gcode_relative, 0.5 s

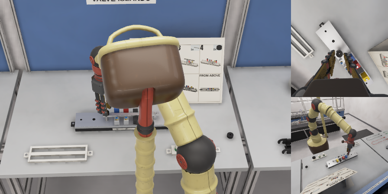R 577 296 110, 0 0 -100, 79 -61 0, 32. Base. Camera -616 262 1386, 69 -8 -72, -10 -99 1

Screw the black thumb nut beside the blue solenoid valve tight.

G91 G1 X0.3 Y-0.2 Z0.3 A-0.1 B-0.2 C63.5 S32.0
